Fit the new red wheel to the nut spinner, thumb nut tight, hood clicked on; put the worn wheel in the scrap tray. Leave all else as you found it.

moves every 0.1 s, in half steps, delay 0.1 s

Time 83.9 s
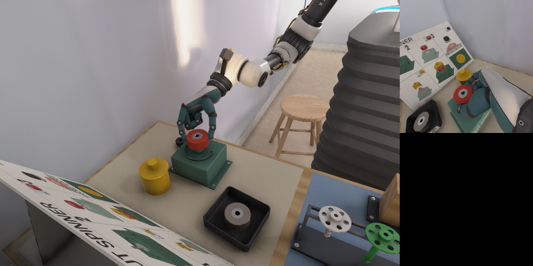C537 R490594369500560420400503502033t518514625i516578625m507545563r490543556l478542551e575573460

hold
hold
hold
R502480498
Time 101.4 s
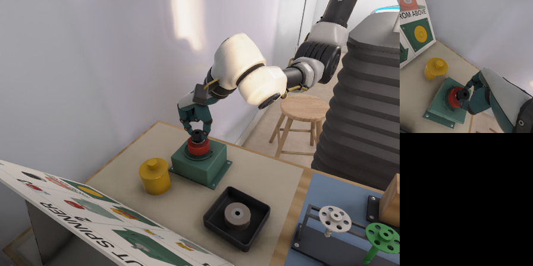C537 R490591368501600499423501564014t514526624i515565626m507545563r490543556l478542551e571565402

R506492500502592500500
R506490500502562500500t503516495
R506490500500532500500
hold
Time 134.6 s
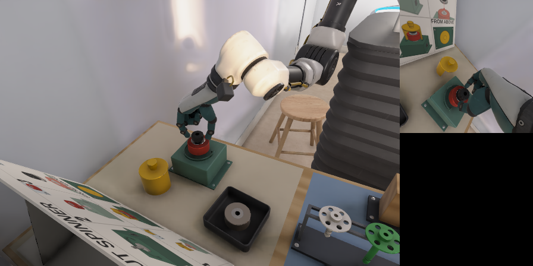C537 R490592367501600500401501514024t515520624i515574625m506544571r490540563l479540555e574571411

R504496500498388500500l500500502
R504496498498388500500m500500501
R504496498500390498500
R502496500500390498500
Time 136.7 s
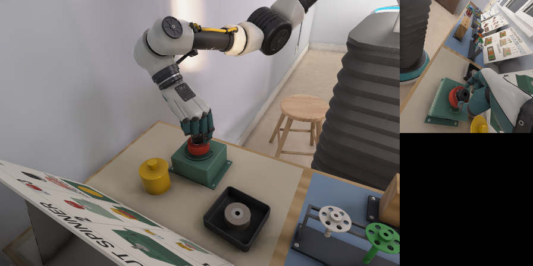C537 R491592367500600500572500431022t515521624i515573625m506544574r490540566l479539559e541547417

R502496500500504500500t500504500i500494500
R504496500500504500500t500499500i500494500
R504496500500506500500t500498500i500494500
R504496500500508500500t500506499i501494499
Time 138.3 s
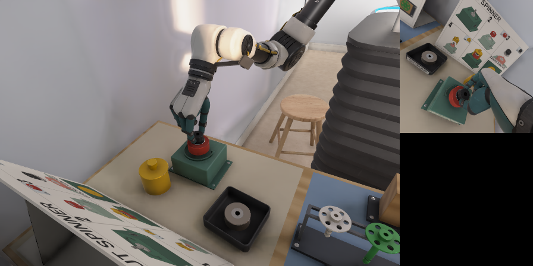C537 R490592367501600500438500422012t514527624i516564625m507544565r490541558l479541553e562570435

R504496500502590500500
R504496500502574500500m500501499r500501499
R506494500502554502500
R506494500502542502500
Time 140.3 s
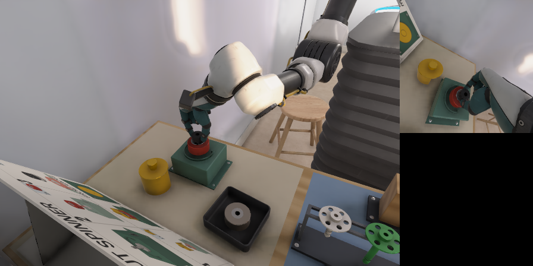C537 R490592367500600499431500572012t511527624i515564625m507545562r490543556l478541551e569562399

R506494500500514498500
R506494502500514498500
R504496500500498500500t514533487i506469486
hold
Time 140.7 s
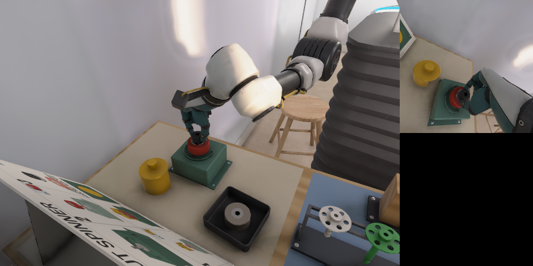C537 R490592367500600499438500579012t510527624i516564625m507545562r490543556l478541551e568560397

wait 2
Rt515533486
Rt512524493i504477492
Rt504507499i501493499
R504494500t500499500i500501500
Rt500497500i499503500
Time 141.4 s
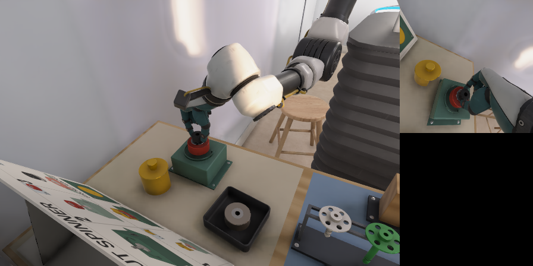C537 R490592367500600499435500576014t510526624i516565626m507545562r490543556l478541551e568561398

Rt500495499i499505499m500500501r500500501
Rt503483500i499517499m500499505l500499504
Rt504474500i500530498m500498507r500498506l500499503
Rt504473501i500529500m500499509r500499504l501498506
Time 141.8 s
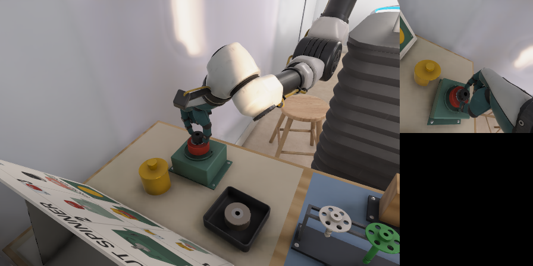C537 R490592367500600499436501577029t511516624i514577625m507544565r490543557l478541553e568561397

Rt503483500i501517500r500498506l501499504
Rm499501504r500500503l500500503
Rm499500502l500500502
Rr500500502
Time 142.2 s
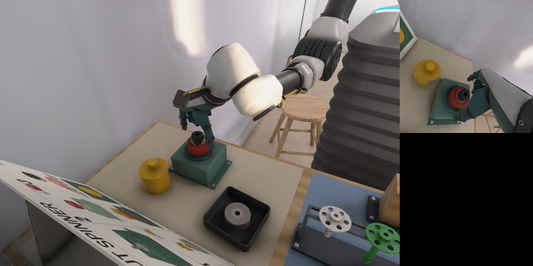C537 R490592367500600499436501577062t515494624i515599625m506544573r490541563l478540558e568561397

Rm500500501l501500501
R502494502l501500501
R502490500r500499501
R500476500498498502500
R494468496496494504500r500499501
R476482490488486508500
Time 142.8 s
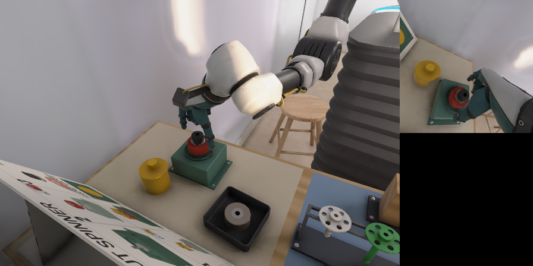C537 R490590367500600499436501576062t515494624i515599625m506544574r490541565l479539559e568560397

R460504482482476512500
R450518480478472516500
R448522480476470518500
R450526480474470518500
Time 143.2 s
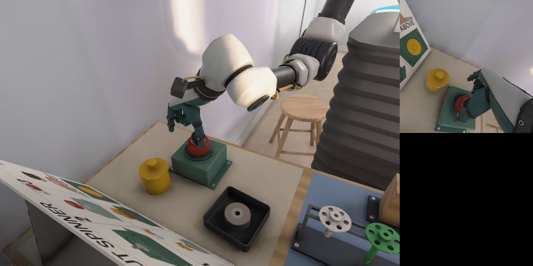C537 R482590364493599488425503566062t515494624i515599625m506544574r490540566l479539559e566562401

R450528478474470518500
R448528478474470518500
R450526480476470516500
R456524482480474514500
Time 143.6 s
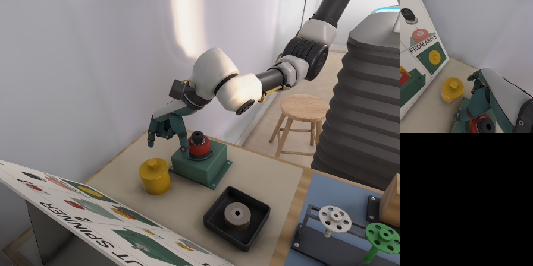C537 R470596359486594469413503549062t515494624i515599625m506544574r490540566l479539559e564564408

R466518486484480512500
R484508492490490508500
hold
hold
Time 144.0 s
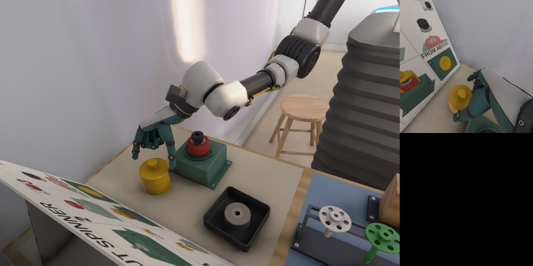C537 R463600356484589457407500536062t515494624i515599625m506544574r490540566l479539559e561564412

R502496500498500500500
hold
R502500500t500506500i500495500
R502508498
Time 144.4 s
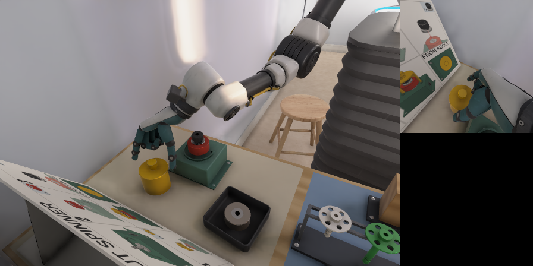C537 R463600356484588456406501535062t515494624i515599625m506544574r490540566l479539559e561564413

R500518494500498500500t500506500i500495500
R500524492t500505500i500496500
R500522492t500506500i500495500
R500516496t500506500
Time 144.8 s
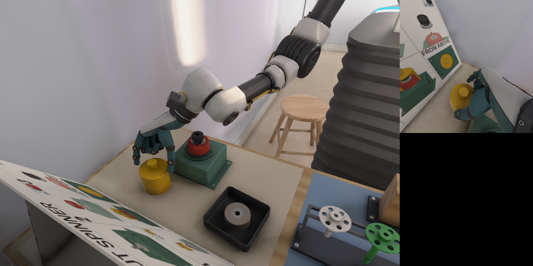C537 R462604355484588456406501535052t515501624i515593626m506544574r490540566l479539559e561564412

R500508498t500505500i500496500
R502502500500500502500t500501500i500499500
Rt500513500i500487500m500500499r500500499l500500499
Rt501525499i501476499m500500497r500500497l500500497
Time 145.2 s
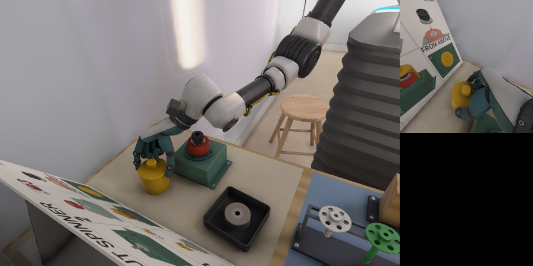C537 R462607354484588456406500535047t515505624i515590625m506544574r490540566l479539559e561563411

Rt501533496i502468496
Rm500500497r500500497l501501497
R502500500t502532495i503468496m500500497r500500497l501501498
Rm500500497l501501498
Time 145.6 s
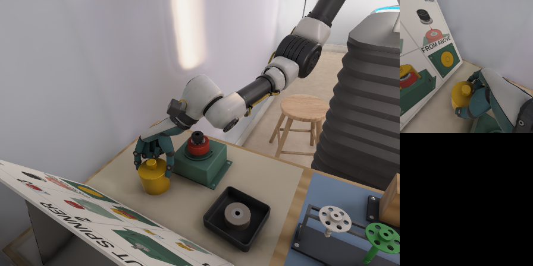C537 R462607354484588456406500535044t515507625i515588625m506544570r490540562l479540556e561563411

Rm500500497r500500497l500500498
hold
Rm500500497r500501497l500500498
R504498500
R504488500m500500497r500501498l500501498
R504474500
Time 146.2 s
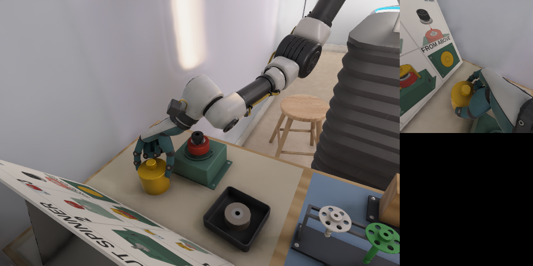C537 R462607354484588456406500535044t516507624i516588626m506544565r490541558l478540553e561563411

R504444500m500501498r500501499
R506416502
R512392504500502502500
R518384508502504502500r500501499l500501499
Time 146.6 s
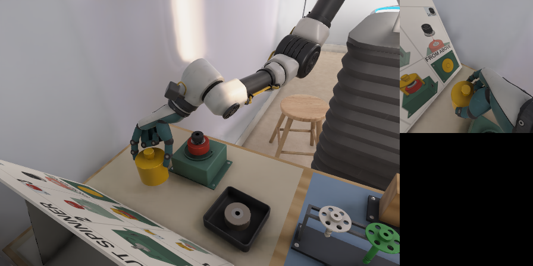C537 R463595354484588456406500535044t515507624i516588626m506545563r490542557l478541552e561564412

R530384512504508502500
R544390518504512502500
R564404523506518504500
R584426533510524506500
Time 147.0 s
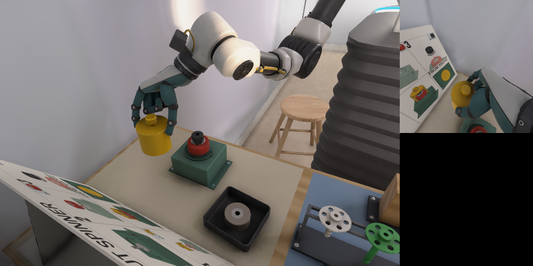C537 R469573357479589459409498541044t515507624i516588626m506545563r490542556l478542551e561564411

R596468537510526506500
R598508539510528506500
R578552531510522504500
R548586520506514504500
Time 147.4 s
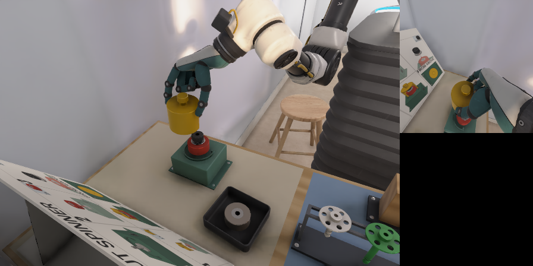C537 R487569365469590470418491557044t515507624i516588626m506545563r490542556l478542551e574569408

R520594508
R508576502
R504544500
R504518500
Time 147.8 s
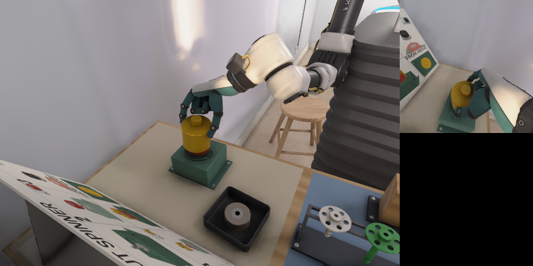C537 R491586367466590473421489560044t515507624i516588626m506545563r490542556l478542551e585575412

hold
hold
R502496500
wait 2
R500496498
hold
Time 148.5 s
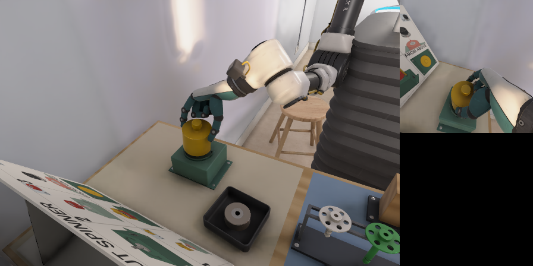C537 R491588367467590472420489559044t515507624i516588626m506545563r490542556l478542551e585575413

hold
Rt503532495r499501500
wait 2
R506502502502500500500
R508506502504502500500
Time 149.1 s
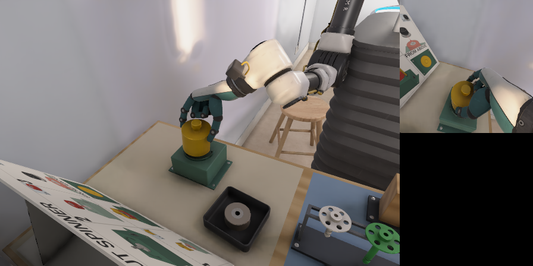C537 R491588366467590473420489559044t515507624i516588626m506545563r490543556l478542551e585575413

R508508500
R504504498500500500500
R502500496500492498500
R502498496500486498500
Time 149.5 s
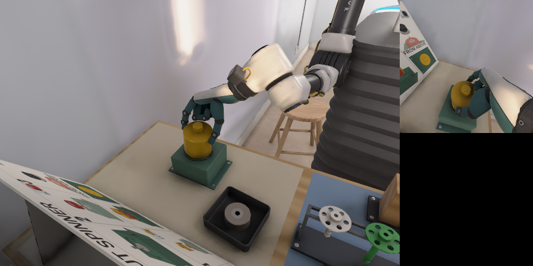C537 R491590366467591474420488559044t515507624i516588626m506545563r489543556l478542551e586575413

R502496494500484498500
R502496496500486498500
R500496500494492496500
R500500506486498494500
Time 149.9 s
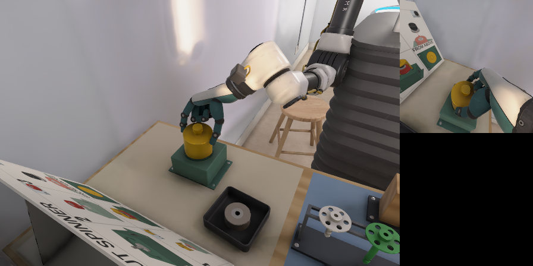C537 R491590365472591471415490551044t515507624i516588626m506545563r489543556l478542551e585576415

R498502510482500494500
R500502512482500494500
R500500510488500496500
R502498508t504531495i501468496
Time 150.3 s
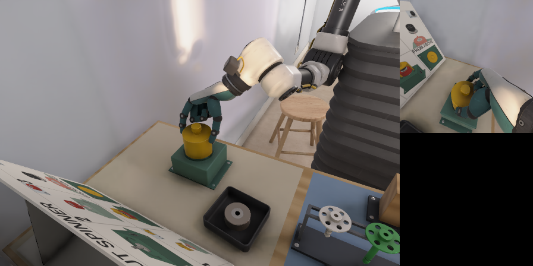C537 R491591367475588460414499552044t515507624i516589626m506545563r489543556l478542551e584577420

R502500504
R502502502
hold
hold
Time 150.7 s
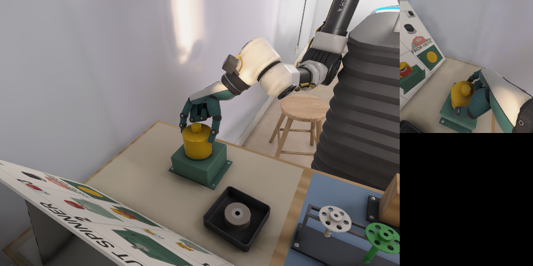C537 R491591368475588459414500551044t518507624i515588625m506545563r489543556l478542551e583577422

R502506500500498500500
R502514500t500532495
R502520500
R502526500502498498500
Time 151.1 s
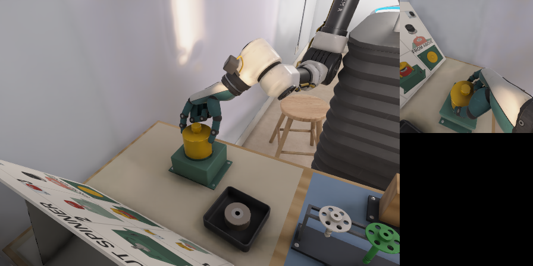C537 R491592368475587459414499551044t519507624i515588625m506545563r489543556l478542551e583577423

R502532500
R502536500
R502536498
hold
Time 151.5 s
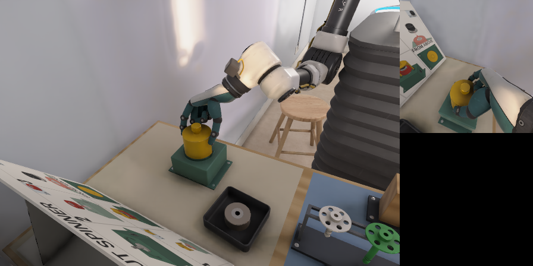C537 R491593368475587458413499550044t521507624i516588625m506545563r489543556l478542551e584577424

hold
R502516498
R502508498
R502500498
R502492498
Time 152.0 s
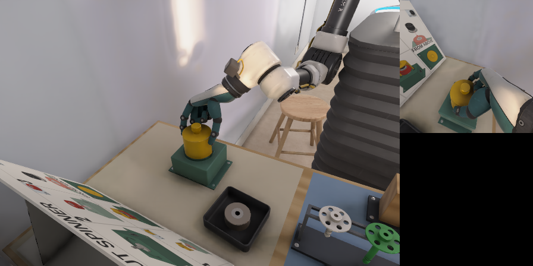C537 R491593368475588459413499550044t521507624i515588625m506545563r489543556l478542551e584577423

R502490498
R502488498
hold
R504492500t502532495
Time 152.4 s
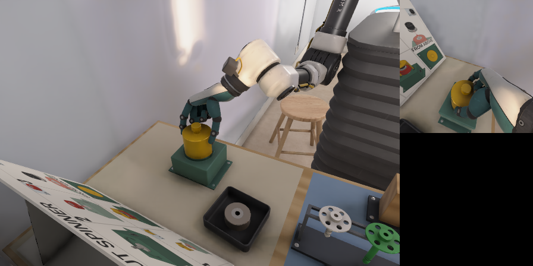C537 R491592368476588459413500550044t517507624i515588625m506545563r489543556l478542551e583577422

hold
hold
R502496500
R502492500
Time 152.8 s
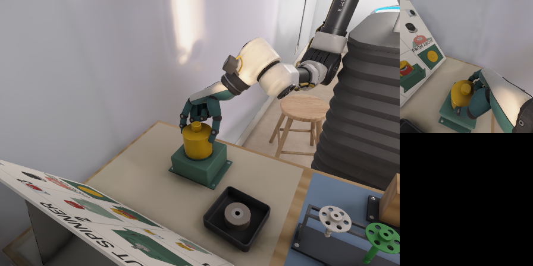C537 R491592368476588459413500550044t518507624i515588625m506545563r489543556l478542551e583577422

R502484500
R502480498504504502500
R504482494510510504500
R508488492516512508500
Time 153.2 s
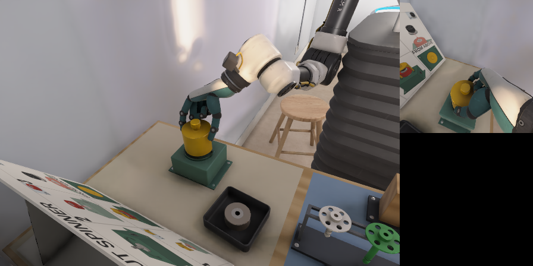C537 R491589368475589461414498551044t518507624i514588625m506545563r489543556l478542551e583577421

R508488490518514508500
R508490492514510506500
hold
R502496500502502502500t503532495
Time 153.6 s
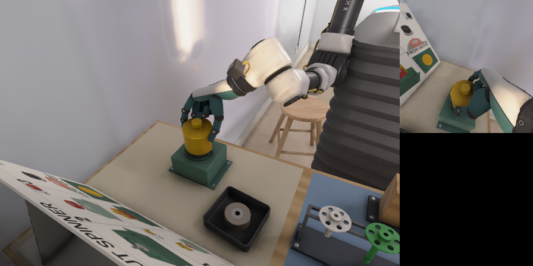C537 R492588366469591473419489557044t518507624i514588625m506545563r489543556l478542551e585575413

hold
hold
R504506502496498502500
R506514504494498504500
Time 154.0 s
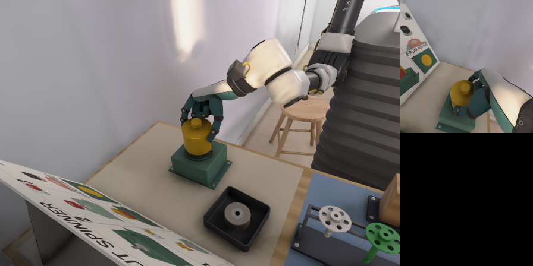C537 R491588366468591473419488558044t520507624i514588625m506545563r489543556l478542551e585575413

R504514504
R502506502498498502500
R502500498500492500500
R502498494500486498500
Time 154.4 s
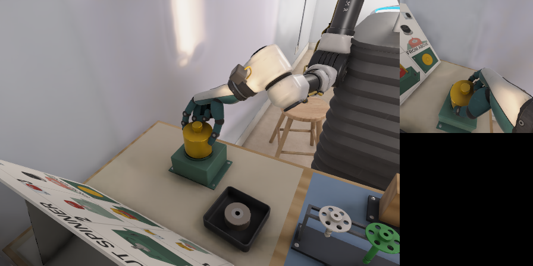C537 R492591367467590470418489557044t520507624i514588625m506545563r489543556l478542551e587576415

R502496492500484498500
R502498496498486498500
R502500500492492496500
R502500504486498494500
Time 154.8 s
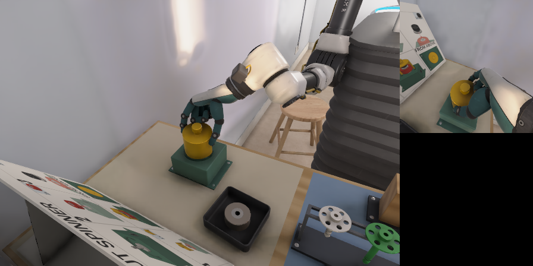C537 R491591366471590467413490548044t520507624i514589625m506545563r489543556l478542551e586577418

R500502508482500492500
R500502508482500492500
R502500508
R502500508
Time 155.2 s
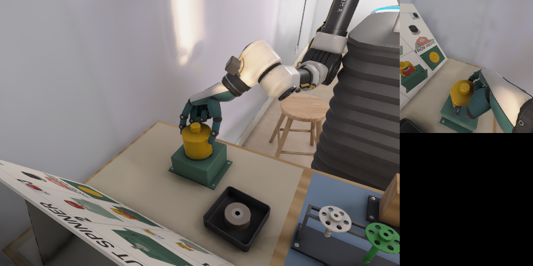C537 R491592367475587457413499549044t519508624i514589625m506545563r489543556l478542551e584577423

R504500504
R502502502
hold
hold
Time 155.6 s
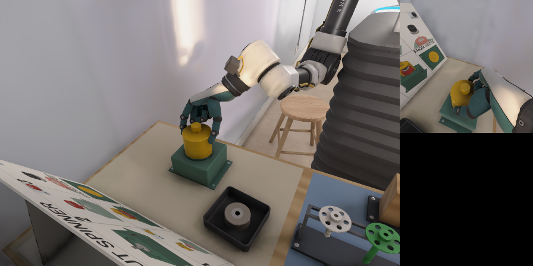C537 R491592368475587456413500549044t520507624i514589625m506545563r489543556l478542551e584578424

hold
R502506500500498500500
R502512500
R504518500500498498500t499531495
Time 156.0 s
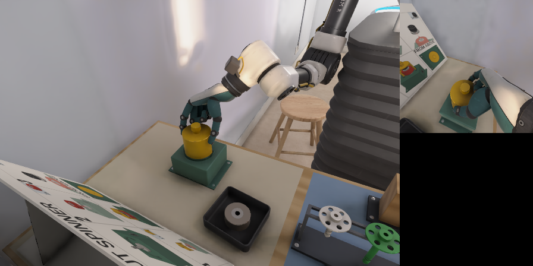C537 R491593368475586456412499548044t521507624i515588625m506545563r489543556l478542551e584578425

R502524500
R502530498
R502536498
Rt496532495
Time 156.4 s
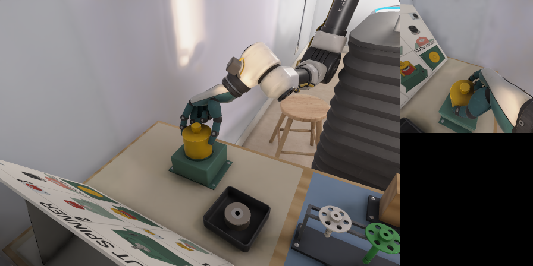C537 R491593368474586455412498547044t522507624i515588625m506545563r489543556l478542551e584578426

hold
hold
R502524498
R502512498
R502502498
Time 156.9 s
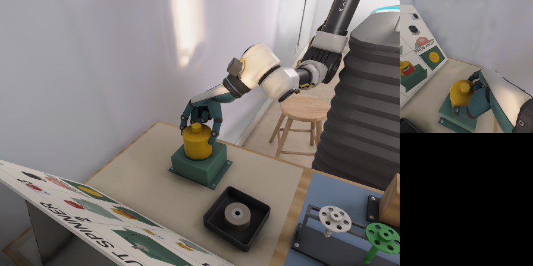C537 R491593368474586456412498548044t522507624i515588625m506545563r489543556l478542551e584578426

R502494498
R502490498
R502488498
hold
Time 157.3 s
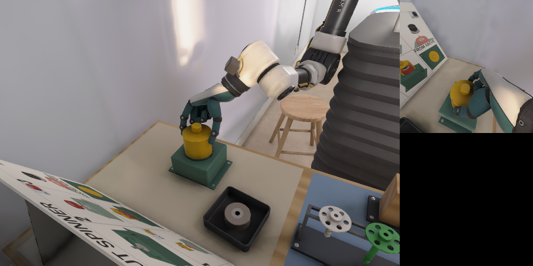C537 R491593368476587456412500548044t520507624i514588625m506545563r489543556l478542551e584578425

hold
Rt501532495
hold
hold
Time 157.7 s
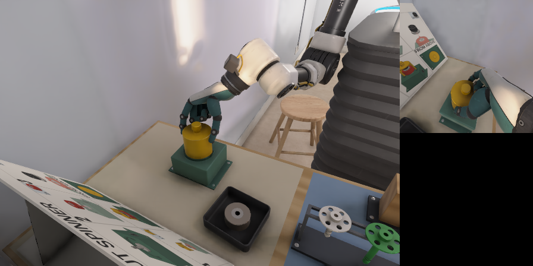C537 R491592368477587456412500548044t518507624i514588625m506545563r489543556l478542551e583578425

R504488500
R504482500t503532495
R504480496506504504500
R506484494514510508500
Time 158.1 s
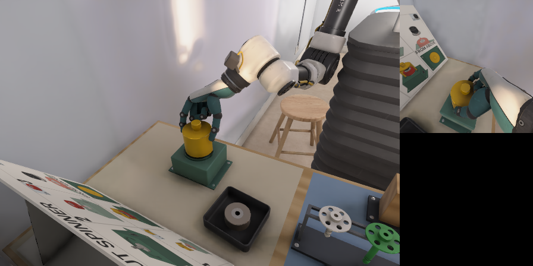C537 R491590368476587456412500548044t519507624i514588625m506545563r489543556l478542551e583577425

R508486490518514508500
R508488490516514508500
R506492494512508506500
hold
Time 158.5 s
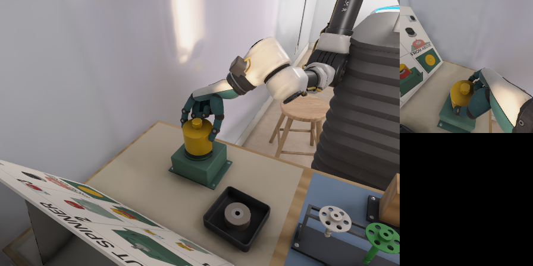C537 R492588367468590469417490555044t520507624i514588625m506545563r489543556l478542551e586576417

hold
hold
hold
R502504500
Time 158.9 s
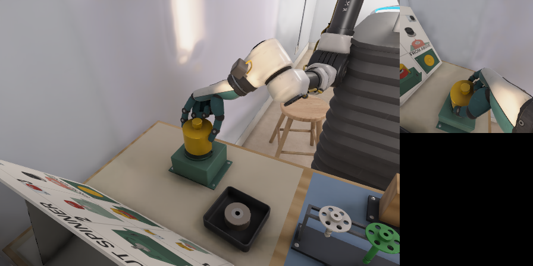C537 R492588367468590470417488555044t520507624i514588625m506545563r489543556l478542551e586576415

R502512502498502500500
R502514502
R502508500500500500500
R502500496500492500500
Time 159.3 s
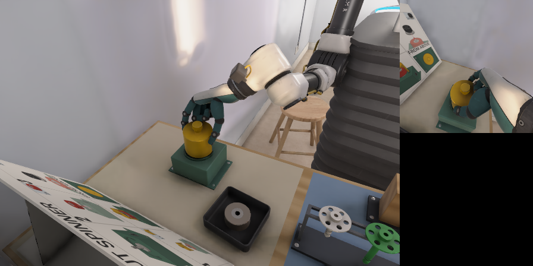C537 R491591367468590470417489555044t520507624i514588625m506545563r489543556l478542551e586576416

R502496494500484500500
R502496494500484498500
R502498496500488498500
R502498500492492496500
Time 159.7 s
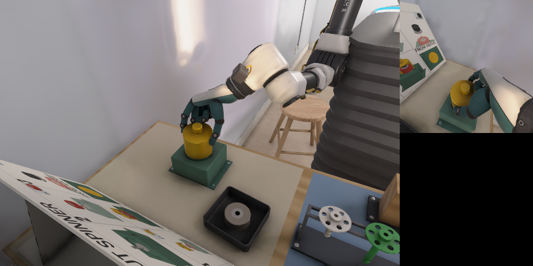C537 R491591366471590467413490548044t520507624i514589625m506545563r489543556l478542551e586577418

R502500506486496494500
R500502508482500492500
R500502508482500492500t503531495
R502500508488500494500
